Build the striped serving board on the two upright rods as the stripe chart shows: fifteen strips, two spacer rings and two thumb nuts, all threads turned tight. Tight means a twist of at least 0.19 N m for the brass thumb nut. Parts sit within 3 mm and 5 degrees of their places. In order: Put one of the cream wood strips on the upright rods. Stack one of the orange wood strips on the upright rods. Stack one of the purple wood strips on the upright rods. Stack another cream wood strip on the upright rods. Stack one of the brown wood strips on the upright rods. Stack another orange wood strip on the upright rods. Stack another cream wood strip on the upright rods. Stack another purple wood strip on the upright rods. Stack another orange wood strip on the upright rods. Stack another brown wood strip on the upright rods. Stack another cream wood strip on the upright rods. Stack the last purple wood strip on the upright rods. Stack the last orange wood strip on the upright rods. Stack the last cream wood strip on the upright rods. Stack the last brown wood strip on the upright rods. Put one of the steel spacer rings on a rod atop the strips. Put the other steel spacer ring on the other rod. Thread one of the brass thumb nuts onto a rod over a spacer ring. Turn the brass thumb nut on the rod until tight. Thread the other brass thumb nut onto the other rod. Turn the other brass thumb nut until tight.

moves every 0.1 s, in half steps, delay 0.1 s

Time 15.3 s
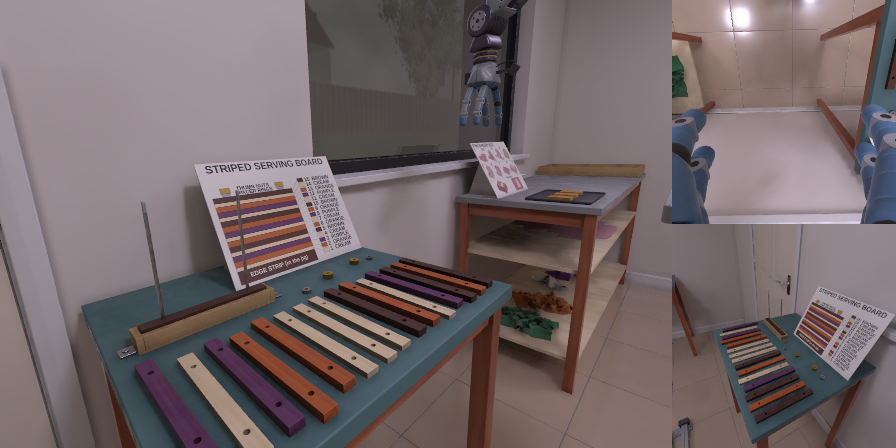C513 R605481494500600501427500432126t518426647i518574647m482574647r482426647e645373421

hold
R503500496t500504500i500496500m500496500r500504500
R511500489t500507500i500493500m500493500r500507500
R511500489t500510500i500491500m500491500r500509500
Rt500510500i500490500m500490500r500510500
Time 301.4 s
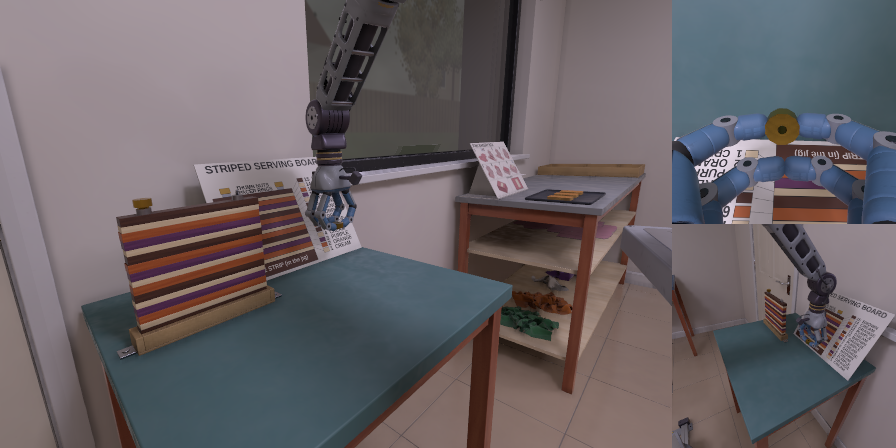C513 R495539439500600501436500423018t519482630i518517630m482507627r482493627e535419378

R446418444498436500500
R446416444500436500500
R446416444500436500500
R446416444498436500500
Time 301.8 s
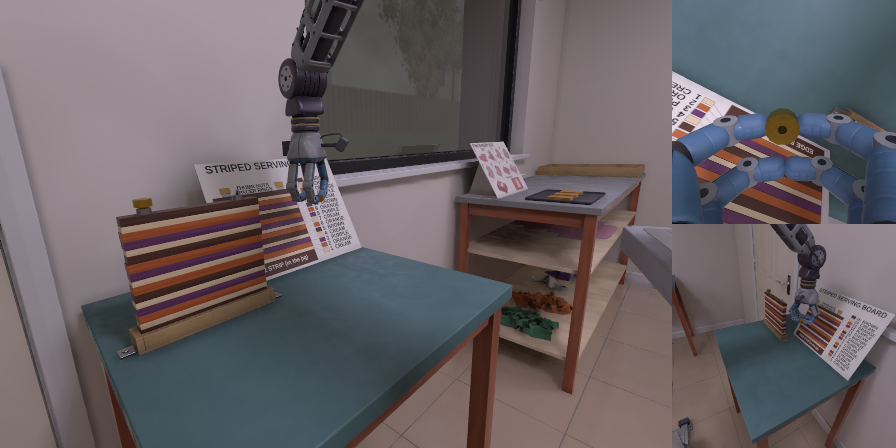C513 R482519425500600501485501401018t519482630i518517630m482507627r482493627e531404363

R446420444498436500500
R442426439500440500500
R437432434500442500500
R432446430498448500500
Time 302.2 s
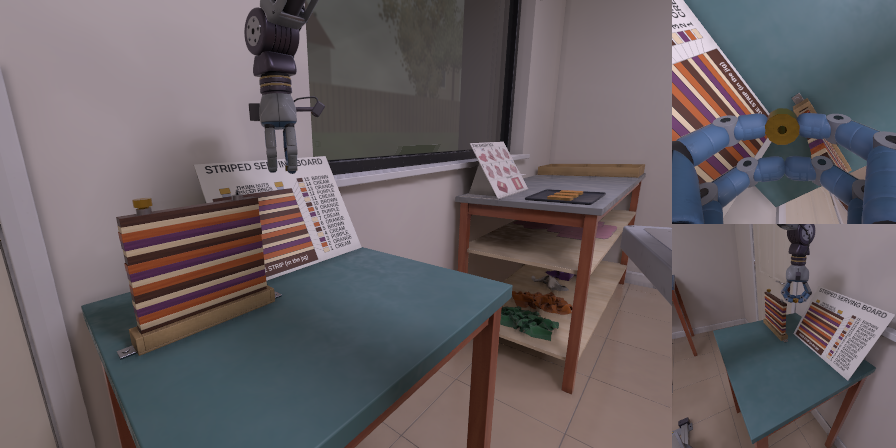C513 R470503412500600501530501405018t519482630i518516630m482507627r482493627e529396353

R430462426498456500500
R428480425500466500500
R432496428500474500500
R453514452500484500500
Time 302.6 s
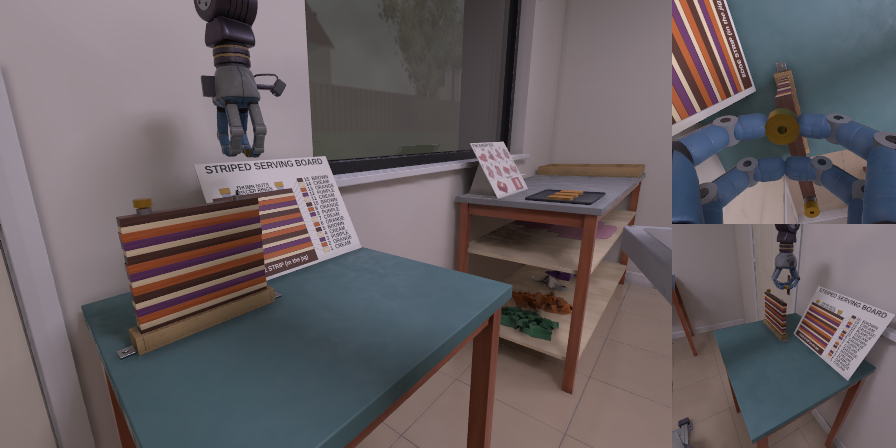C513 R457498398500600500553500415018t519482630i518516630m482507627r482493627e524395346

R477524475500492500500
R491518491
R498508498
hold
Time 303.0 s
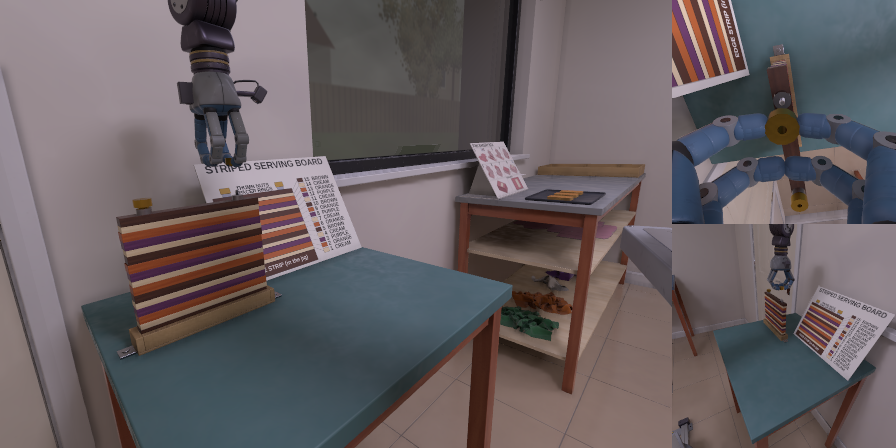C513 R452502393500600501558500418018t519482630i518516630m482507627r482493627e520397343

hold
R500520500
R500538502
R500546502
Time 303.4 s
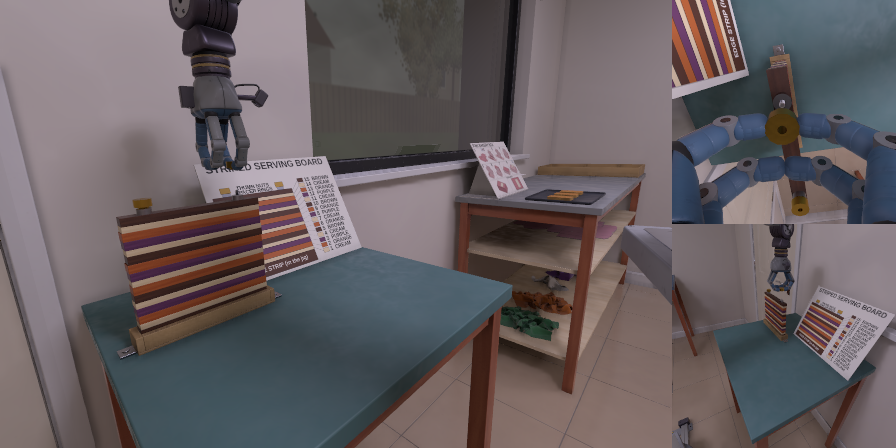C513 R452505393500600500558500418018t519482630i518516630m482507627r482493627e520397344

R502538502
R502524500
hold
R500500500
